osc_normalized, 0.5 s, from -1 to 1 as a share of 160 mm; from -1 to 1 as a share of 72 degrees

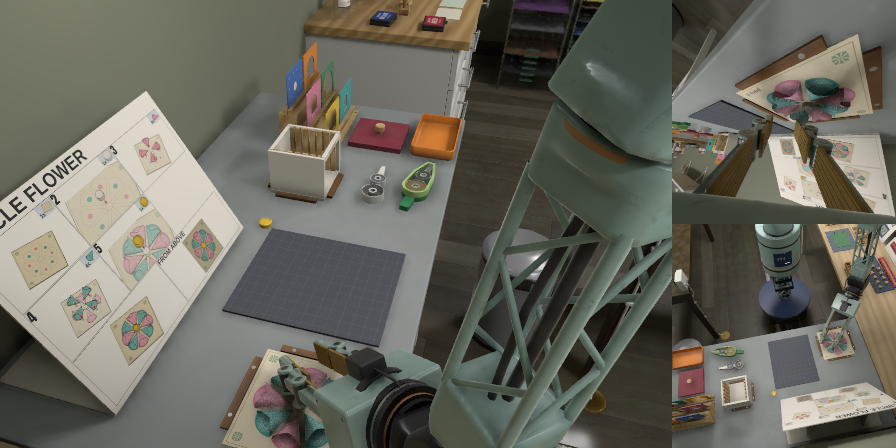R 823 110 40, 63 -57 -54, 68 74 1, 44. Camera 656 559 666, 22 -75 -62, -96 -28 1

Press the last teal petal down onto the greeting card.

[0.012, -0.012, 0.005, 0.000, 0.000, 0.000, 0.49]
